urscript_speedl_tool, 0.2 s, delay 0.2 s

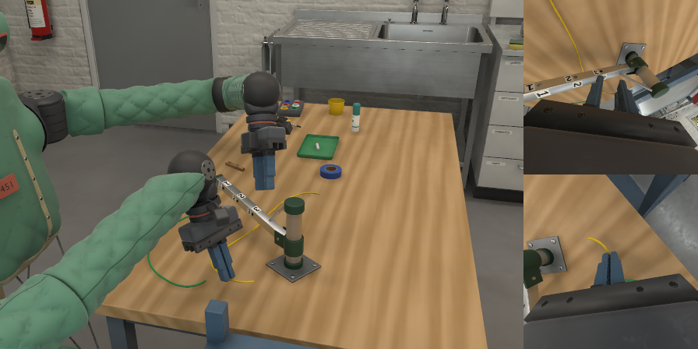R -76 614 835, 28 94 -21, -72 6 -69, 3. L 0 526 1038, 3 87 -48, 58 -41 -70, 26. Camera 1511, -1 43 90, 100 1 0

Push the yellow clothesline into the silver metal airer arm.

speedl(in_tool([-0.100, -0.087, -0.067, 0.46, 0.30, -0.43]), a=5) # right
rq_move(255) # right
speedl(in_tool([0.002, 0.001, 0.002, 0.00, 0.00, 0.00]), a=5) # left
rq_move(194) # left
